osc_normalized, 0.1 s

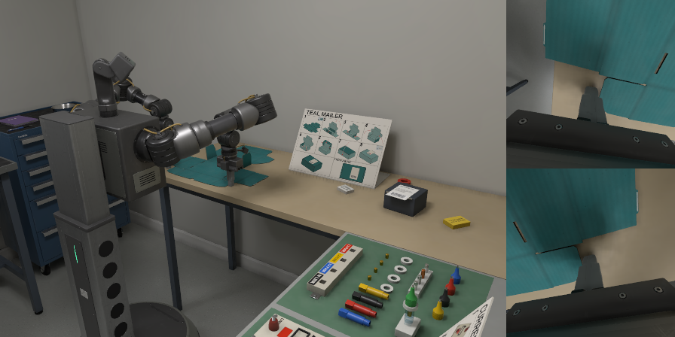R 461 -209 863, 0 0 -100, -1 -100 0, 0. L 462 189 864, 0 0 -100, -1 -100 0, 0. Base. Camera -850 -1338 1607, 74 57 -37, 60 -80 -3

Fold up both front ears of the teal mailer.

[-0.003, 0.016, -0.003, 0.000, 0.000, 0.000, 1.00, 0.003, -0.014, -0.002, 0.000, 0.000, 0.000, 0.99, 0.000, 0.000, 0.000]
